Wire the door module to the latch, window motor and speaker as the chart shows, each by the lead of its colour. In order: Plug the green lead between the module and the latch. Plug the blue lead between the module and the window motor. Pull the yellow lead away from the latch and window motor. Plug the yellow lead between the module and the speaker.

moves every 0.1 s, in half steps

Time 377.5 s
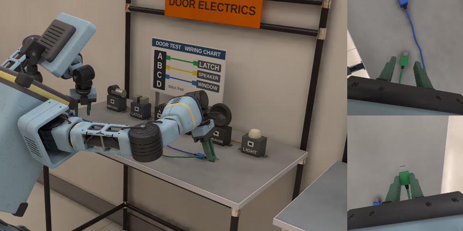C518 R542658617532594488463500407021e486622558 L404662723489594532594500533042e347593747

L500512500
L501524498
L501538498e512510500
L504544498503500499500
L503540499
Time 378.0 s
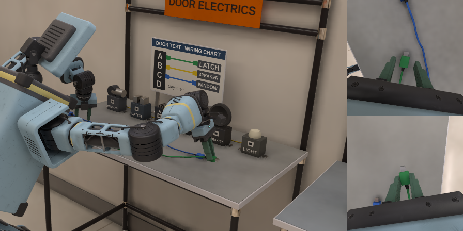C518 R542658617532594488463500407021e486622558 L404669722488594533594500533042e350595747

L501530498
L500520500
L500510500
hold
L500500500
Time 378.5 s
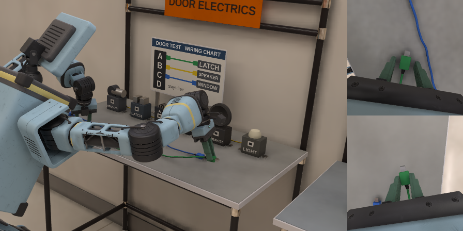C518 R542658617532594488463500407021e486622558 L404674722489594533594500533042e351597747

L500500500500500500460
L500500500500500500460
L500500500500500500460
hold
hold
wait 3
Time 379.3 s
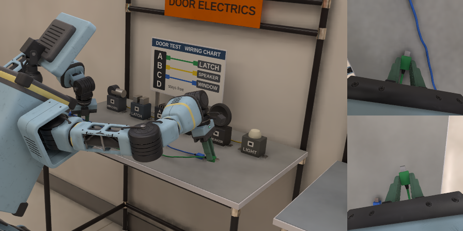C518 R542658617532594488463500407021e486622558 L404674722489594533594500533021e351597747

R494500513500496500500 L500490500
R487498527500490500500 L502478501500502500500
R477498547500482500500 L511464509500508500500
R468498565500476500500 L520452520500514500500
R465498577500472500500 L533448531500522500500
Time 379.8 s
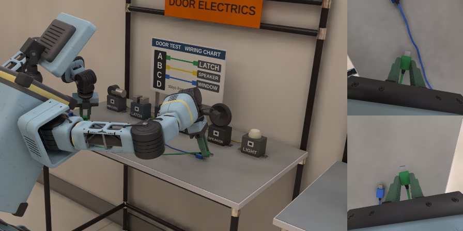C518 R537658628534594492477500403021e487621562 L407665725491594534597500526021e349595747

R461496582500470500500 L540452538500528500500
R461498582502468501500 L539468535500530500500
R461498582502468501500 L535480530500526500500
R461498579500470500500e510484544 L530490527500524500500e500500500
R460496581500470500500e509482549 L527496525500522500500
